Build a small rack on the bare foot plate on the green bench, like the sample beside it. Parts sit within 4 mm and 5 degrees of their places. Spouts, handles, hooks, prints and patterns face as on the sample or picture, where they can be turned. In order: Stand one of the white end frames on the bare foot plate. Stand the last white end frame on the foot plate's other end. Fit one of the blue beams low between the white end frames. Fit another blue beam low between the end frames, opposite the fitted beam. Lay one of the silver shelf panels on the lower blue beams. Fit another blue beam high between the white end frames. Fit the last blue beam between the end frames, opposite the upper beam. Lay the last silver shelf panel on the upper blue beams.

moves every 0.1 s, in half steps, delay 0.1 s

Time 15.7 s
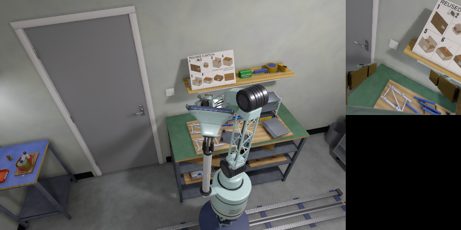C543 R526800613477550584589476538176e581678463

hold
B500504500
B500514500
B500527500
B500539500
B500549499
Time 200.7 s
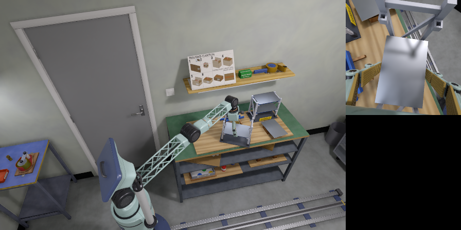C543 R618882596523597492465501406149e506808529

Re499496497
Re499496497
Re499492497
Re499492497
hold
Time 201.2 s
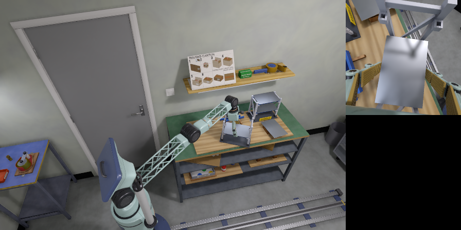C543 R618882596523597492466501406149e506809529

hold
hold
hold
R503502503503500499500
hold
hold
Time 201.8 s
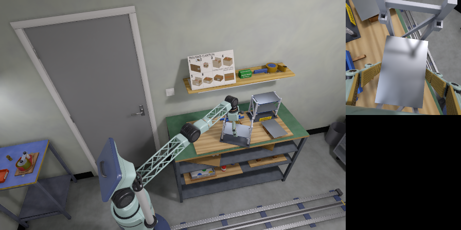C543 R618882596523597492466501406150e506808529

R500500500500500500500
hold
hold
hold
R500498500
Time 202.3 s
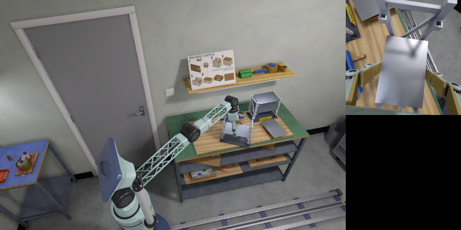C543 R618882596523597492466501406149e506807529

hold
hold
hold
R500498500500500500519
R500500500
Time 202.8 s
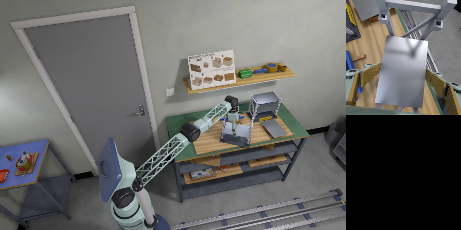C543 R618882596523597492466501406150e506806529

hold
hold
hold
R502488501
R503468503501500498500
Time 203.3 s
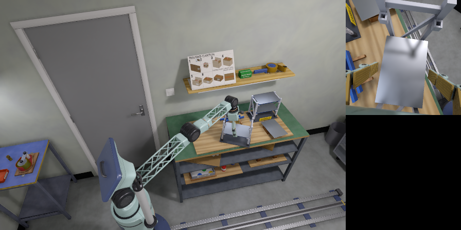C543 R618881596523597492466501406169e506806529

R503446503501500496500
R500418504502498494460
R502414522504494491460
R503422548506486485460
R504430568506480483460
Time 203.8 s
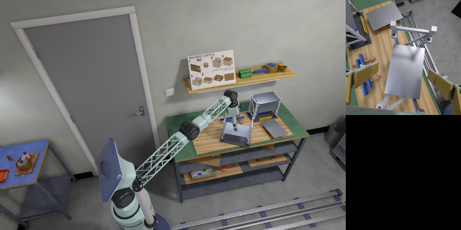C543 R619862602531595497471506404153e503798530

R509428574509480482460
R512432575509480482460
R511428574511478481460
R511430574511478481460
R511430568511480481460
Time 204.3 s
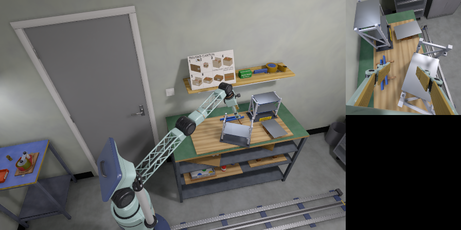C543 R620842620544589511492516402081e497791534

R512450560510484485460
R508460541507488488460
R507476526505492491468
R505492515
hold
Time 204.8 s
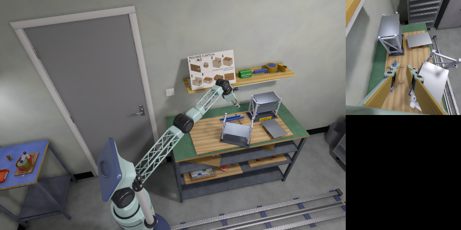C543 R621834630550584519503521402021e494787535

hold
hold
R502504501e501502498
R500514500e501514498
R500530500e501528498
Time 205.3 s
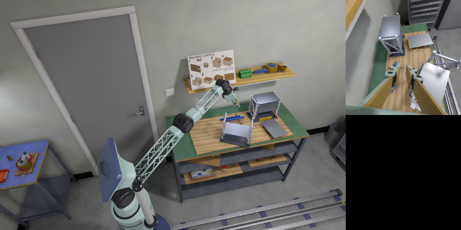C543 R621834630551584520503521402020e494787535

R500542500e500540500
R502550501e499538497
R500556500e500542500
R500552500e500544500
R500546500e500544500
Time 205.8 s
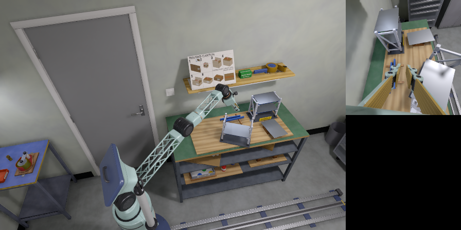C543 R622847630551584520503521402020e494797534

R500542500e500544500
R500544500e500544500
R500548500e500546500
R498544499e500544500
R498542499e500544500
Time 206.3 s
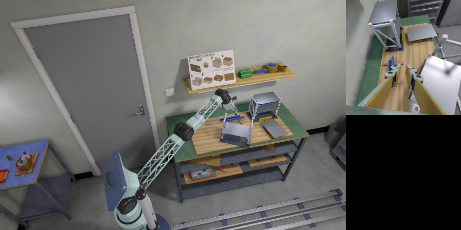C543 R622860630551584520503521402020e494809534

R500538500e500542500
R500530500e502546501
hold
hold
R500496500
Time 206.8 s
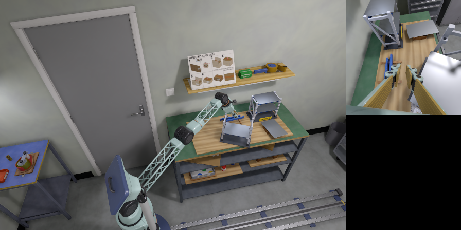C543 R622867630551584520503521402020e494820534

R500504500
hold
hold
R497492514501496498500
R494482532502492494500
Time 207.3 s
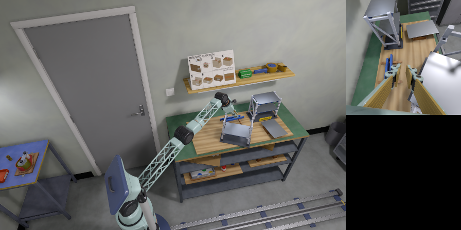C543 R621867630551584520503521402020e494819534

R485482556504490491500
R478492577503488486500
R474520582500488487500
R472548575499490491500
R485578556498492495500
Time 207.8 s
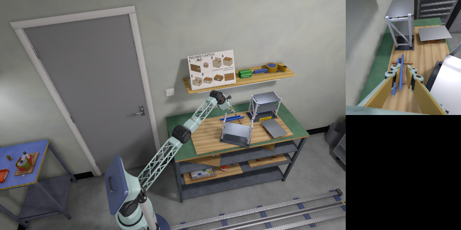C543 R616867647555579526515522404020e490823541

R496592535495494496500
R509598516493496495500
R511594506489496494500
R509570499491498495500
R505552498493500497500
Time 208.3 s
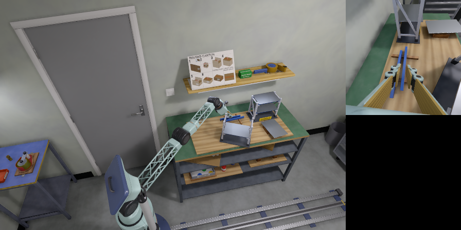C543 R615891654557579523520514403020e488836547

R503524497
R502512501498500499500
hold
hold
hold
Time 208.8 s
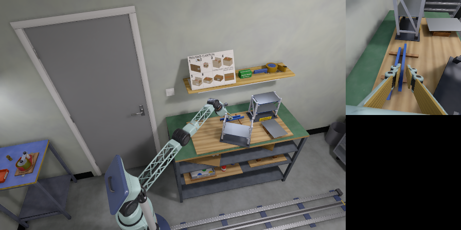C543 R616896653558578521520511403020e488841548

hold
R489510500499500504500
R481518499498500506500
R479524499499500508500
R479520499499500508500
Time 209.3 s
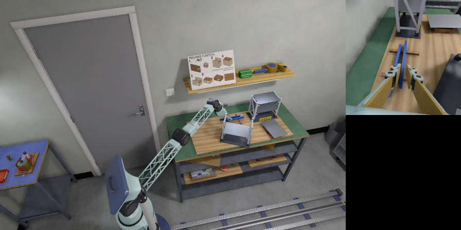C543 R614899653556580520520510403020e488840548

R484524498499498508500
R485520499497498507500
R491508496
hold
R497496497500500500480
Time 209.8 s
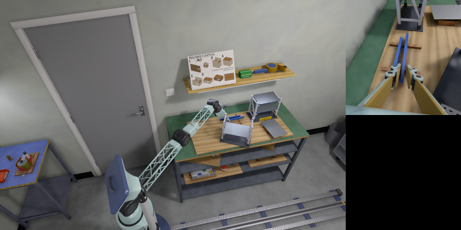C543 R610903653552583519520510403020e488843549

hold
hold
hold
hold
hold
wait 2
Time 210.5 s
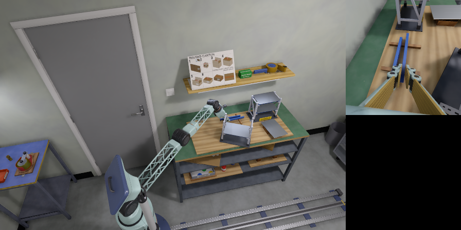C543 R610903653552583519520510403011e488842549

R501484498
R501466496503500499500
R501452496
R503448499503498499500
R504462501503498499500
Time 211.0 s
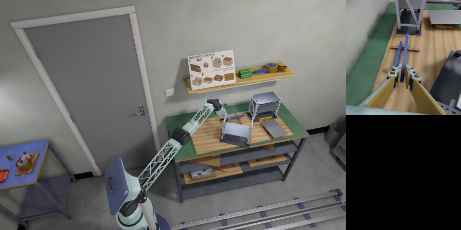C543 R610896653552583521520511403011e488838548

R502468501
R502486501
hold
R500498500501500498500
R499500502
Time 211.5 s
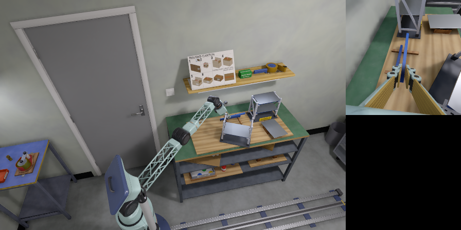C543 R611891652552582522521512403011e488837547

hold
hold
R503478499503500499500
R503456497
R505432491503500497500
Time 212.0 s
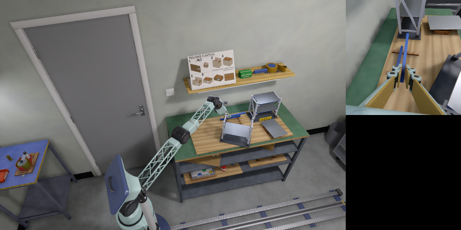C543 R611888652553582523521513403011e487833546

R511426487
R516412468502502494500
R529422451498506495500
R535432430496510494500
R543474420492512499500
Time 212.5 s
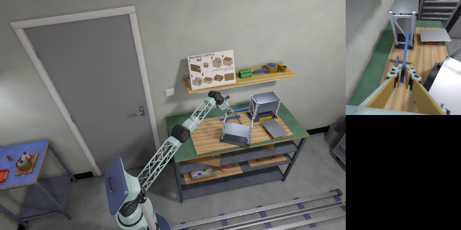C543 R616866644557579522519513403011e488823543

R536500422491514501500
R523518434490514503500
R512524451490512503500
R506516468493510502500
R502510484
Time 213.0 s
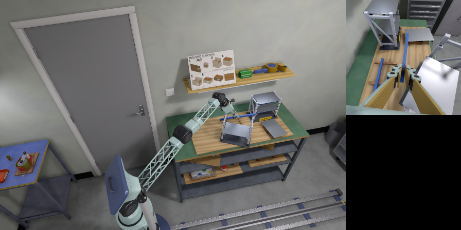C543 R623868627557582510508507401011e491819537

hold
hold
hold
R500502500
hold
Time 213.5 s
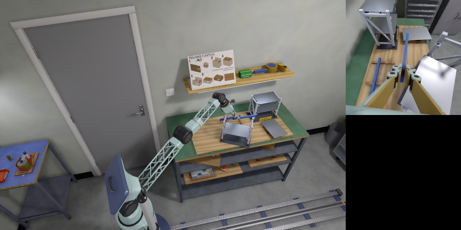C543 R623869625557582508506505400011e492821537

R500498500
R500490500e503504503
R500480500e503492503
R500470500e501478503
R500460500e504484506
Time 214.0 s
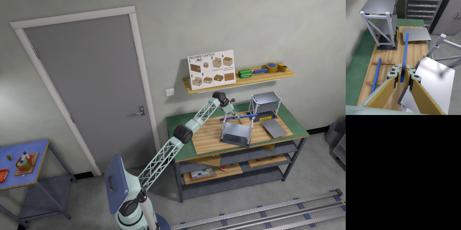C543 R623866625557582508506505400011e492820537

R500456500e506494507
R500464500e504486506
R500468500e501472503
R499472502e499466502
R499470502e499470502
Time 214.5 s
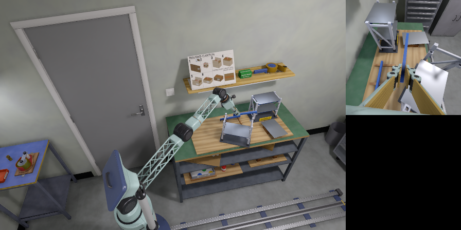C543 R623855625557582508506505400011e493815538

R500470500e501466503
R500468500e501466503
R500464500e502468501
R500468500e502470501
R502472501e502472501
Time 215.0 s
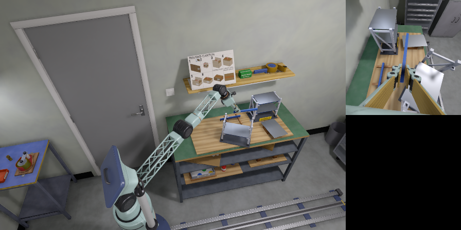C543 R623846625557582508506505400011e493806538

R502472501e500464500
R500470500e500464500
R500468500e500468500
R500470500e501470503
R500470500e501474503
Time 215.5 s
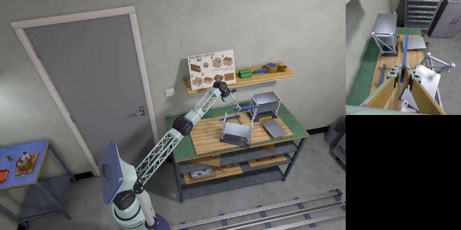C543 R623839625557582508506505400011e493798538

R501470503e501472503
R500468500e501464503
R500466500e500466500
R500468500e501468503
R502470501e500468500
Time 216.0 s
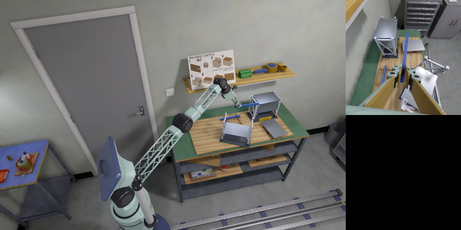C543 R623830625557582508506505400011e493790538

R500468500e501468503
R500468500e501464503
R500468500e499462502
R500466500e499468502
R499470502e500468500
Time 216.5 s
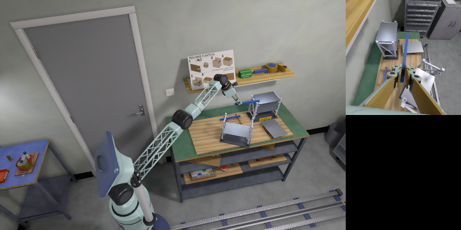C543 R623821625557582508506505400011e493780538

R500472500e501472503
R502472501e501472503
R502472501e500462500
R500476500e496446499
R499482502e495450496
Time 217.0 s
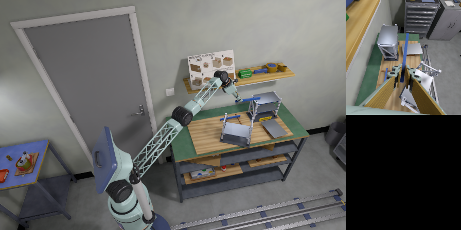C543 R623814625557582508506505400011e493772538

Re496472499
Re500490500
hold
hold
hold
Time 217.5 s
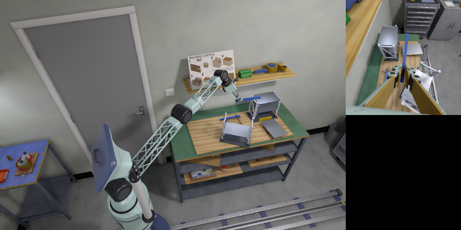C543 R623812625557582508506505400011e492766538

B501499500
B509494500
B521485500
B533477499
R497494503 B542472499
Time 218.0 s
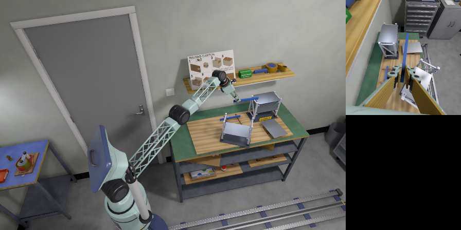C543 R616813624556582508506506400011e488767537

B546469499
B545470499
B539474500
B529480500
B517489500
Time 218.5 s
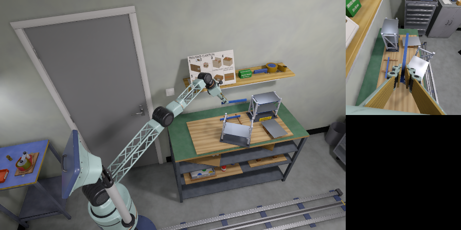C543 R587812619557581508506506400011e456764531

R503502499499500502500
hold
hold
hold
hold
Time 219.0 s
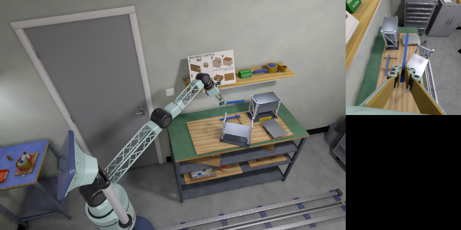C543 R586813619557582508506505400011e455767532

hold
hold
hold
R503508482497504501500
R507520460493510502500
R512530440490514505500
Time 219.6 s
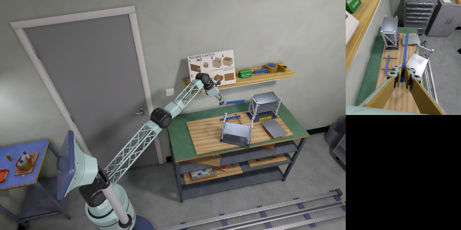C543 R586813618556582506505505400011e455766531

R512542428489516507500
R515556414486520508500
R512552406485522505500
R516566412483524504500
R503590413482524508500
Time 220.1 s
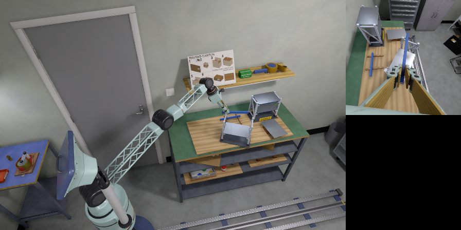C543 R590825595551585488487494401011e461771527

R512574440487518501500
R505562459489514500500
R506552479494510500500
R505540487494506498500
R501518492
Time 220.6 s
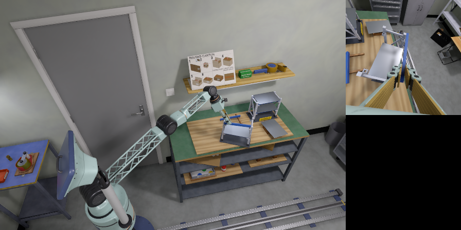C543 R593842584547584475474486404011e464784528

R497500501
hold
hold
hold
hold
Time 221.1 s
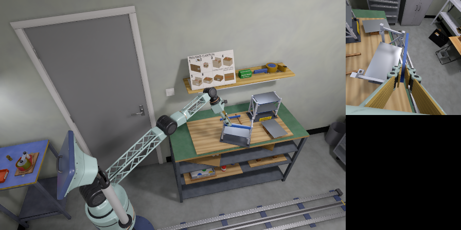C543 R593845583548583473473484405011e464782528

R502498511504500500500
R504496523507500498500
R506498524508498496500
R508504518508498496500
R508496512508500496500
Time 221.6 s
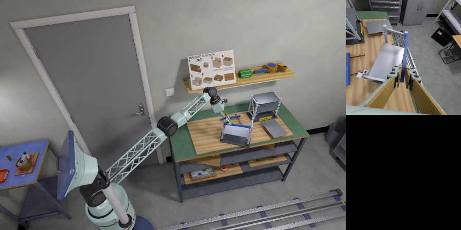C543 R594845586549584476473488404011e464784529

R514502509508504496500
R509500510510508495500
R506500513510510495500
R502502511510508495500
R503508510506506496500
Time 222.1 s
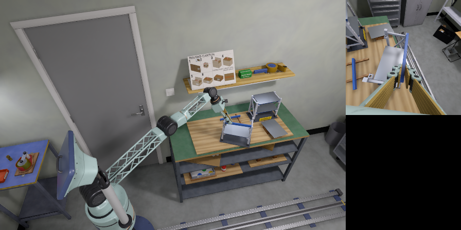C543 R596844589550584481468497405011e465786528

R498496506
hold
hold
hold
hold
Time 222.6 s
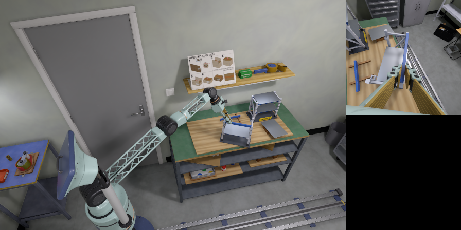C543 R596845590551584481466500406011e464783528

hold
R500500500
R500502500
hold
R500504500e504512501
R500506500e504516501
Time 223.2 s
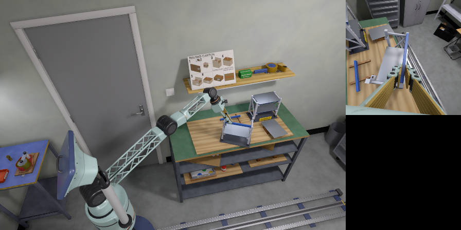C543 R596846590551584482466500406011e464782528

R500510500e502510501
R500506500e500508500
R499506502e502510501
R500508500e502508501
R500508500e500508500
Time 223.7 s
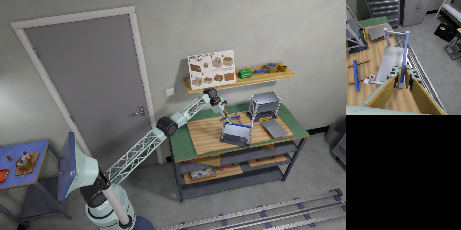C543 R596848590551584482466500406011e464786528

R500510500e502506501
R500508500e501508503
R500506500e501508503
R500506500e502506501
R500506500e501506503
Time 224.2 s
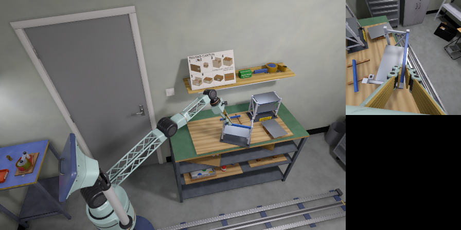C543 R596850590551584481466500406011e464788528

Re502504501
hold
R500504500
hold
hold
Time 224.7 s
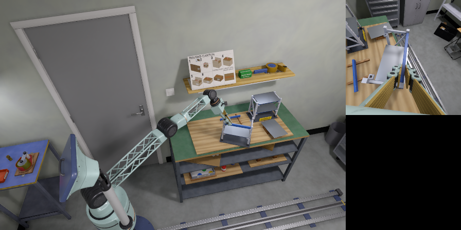C543 R596850590551584482466500406011e464788528

R500500500
hold
hold
hold
R500500500500500500520
hold
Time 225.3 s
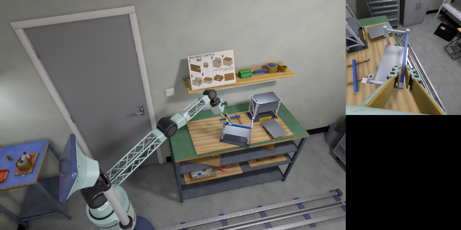C543 R596850590551584482466500406011e464788528

hold
hold
hold
R502488501
R502468501501500498500
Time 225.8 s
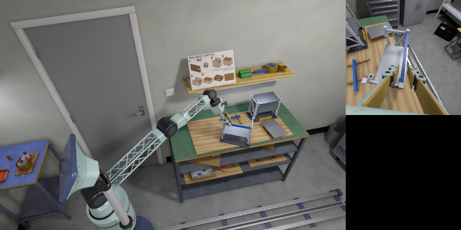C543 R596850590551584482466500406031e464787528

R499446508501498496500
R492426516502496494503
R486434544504490495500
R480454571508484496500
R476466592510482495500
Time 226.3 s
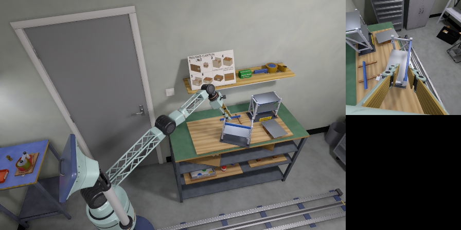C543 R594835597555582487471504404034e461782529

R477470596513480494500
R476468593513480494500
R478468588512480496500
R482478577511482498500
R489484553510488497500
